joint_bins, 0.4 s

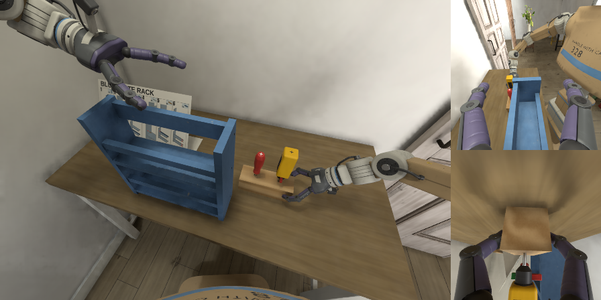R joints 53 53 -80 82 -36 16 -49, 430 -238 47, 22 67 -71, -95 32 0, 63, tips 0 -40 145, 0 39 146. L joints 105 33 -88 65 -62 72 134, 425 105 463, -31 -89 -33, -94 33 -1, 126, tips 0 74 146, 0 -74 146. Torso joints 566. Base. Camera 98 -3 633, 66 -2 -75, -4 -100 0

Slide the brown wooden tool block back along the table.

105 158 132 172 146 113 133 96 128 128 128 128 128 128 128 128 128 128 128 128 128 255 128 128 128 128 128 128 128 128 128 128
